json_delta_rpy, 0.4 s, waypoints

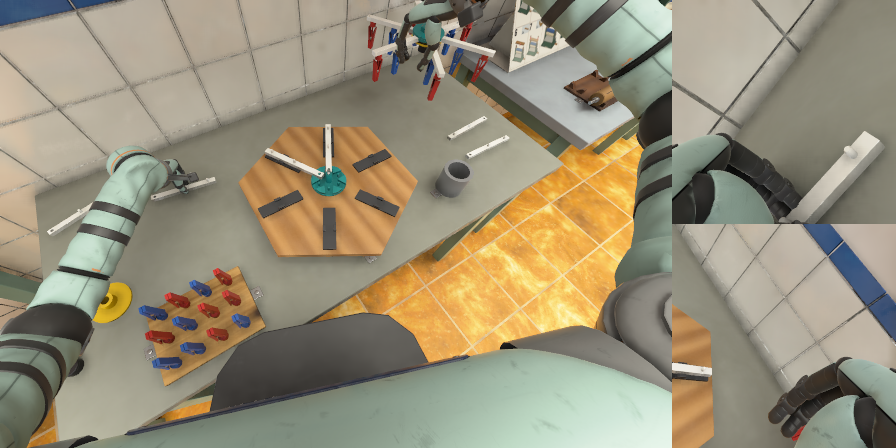R 585 -259 290, 0 1 -100, 82 58 0, 25, tips 12 21 104, 18 59 106, 3 59 105. L 591 284 13, 0 0 -100, -98 -18 0, 9, tips 13 -27 105, 17 -49 106, 4 -49 106. Base. Camera 108 -14 587, 46 -10 -88, -19 -98 2

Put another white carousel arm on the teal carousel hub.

{"right": {"position": {"x": 0.0, "y": 0.1, "z": 0.0}, "grip": 0.31, "thumb": {"thumb_x": 0.1, "thumb_y": -0.2, "thumb_z": 0.0}, "index": {"index_x": 0.0, "index_y": 0.1, "index_z": 0.0}, "middle": {"middle_x": 0.0, "middle_y": 0.1, "middle_z": 0.0}}, "left": {"position": {"x": -11.2, "y": -13.1, "z": 46.8}, "rotation": {"roll": 0.0, "pitch": 0.1, "yaw": -10.6}, "grip": 0.00, "thumb": {"thumb_x": 1.1, "thumb_y": -12.1, "thumb_z": -3.9}, "index": {"index_x": -0.3, "index_y": 8.6, "index_z": -2.9}, "middle": {"middle_x": 0.2, "middle_y": 5.1, "middle_z": -2.0}}, "base": {"forward": 0.1, "left": 0.0, "turn_left": 0.0}}
